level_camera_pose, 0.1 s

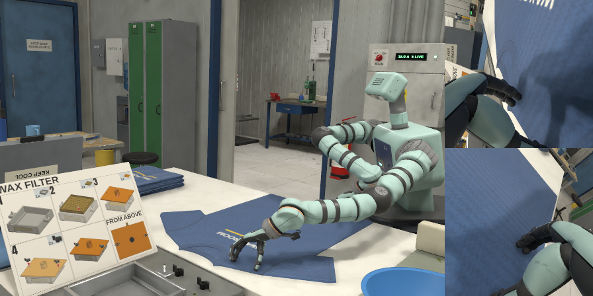R 489 573 1615, -1 100 0, -73 -1 69, 66, tips 13 0 104, 18 79 105, 4 79 105. L 83 572 1182, -32 88 -35, 79 4 -62, 66, tips 13 0 105, 17 -79 106, 4 -78 105. Base. Camera 1386, 1 19 98, 100 -3 0
R622643654499600500427499569066t500500500i500500500m500500500 L521643545468588465579504438066t500500500i500500500m500500500 B500500500

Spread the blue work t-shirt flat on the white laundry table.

R622644654500600500427499569066 L521644545468588465579504438066
